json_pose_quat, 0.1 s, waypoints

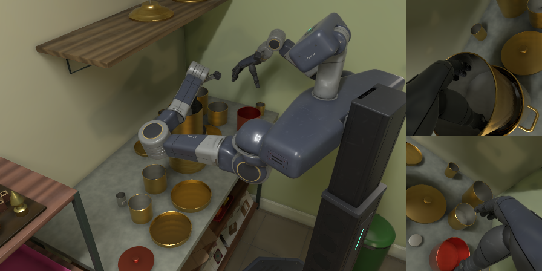R 539 -262 285, 0 0 -100, 97 24 0, 96, tips 15 -12 123, 21 106 124, 4 106 125, -13 107 122, -28 104 102. L 547 56 241, -14 4 -99, -98 14 14, 96, tips 11 -5 127, 23 -119 118, 4 -119 125, -14 -117 118, -28 -81 110. Base. Camera -352 776 970, 61 -54 -58, -67 -74 -1
{"right": {"position": [0.539, -0.262, 0.285], "rotation": [0.000, -0.616, -0.788, 0.000], "gripper": 0.096, "thumb": [0.015, -0.012, 0.123], "index": [0.021, 0.106, 0.124], "middle": [0.004, 0.106, 0.125], "ring": [-0.013, 0.107, 0.122], "little": [-0.028, 0.104, 0.102]}, "left": {"position": [0.547, 0.056, 0.241], "rotation": [0.038, 0.653, -0.754, -0.061], "gripper": 0.096, "thumb": [0.011, -0.005, 0.127], "index": [0.023, -0.119, 0.118], "middle": [0.004, -0.119, 0.125], "ring": [-0.014, -0.117, 0.118], "little": [-0.028, -0.081, 0.110]}, "base": [0.000, 0.000, 0.000]}

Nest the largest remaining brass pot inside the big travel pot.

{"right": {"rotation": [-0.003, -0.615, -0.788, -0.001]}, "left": {"position": [0.547, 0.058, 0.219], "rotation": [0.040, 0.653, -0.754, -0.061], "thumb": [0.016, 0.035, 0.109], "index": [0.025, -0.129, 0.111], "middle": [0.004, -0.130, 0.119], "ring": [-0.018, -0.128, 0.111]}, "base": [0.000, 0.000, 0.001]}
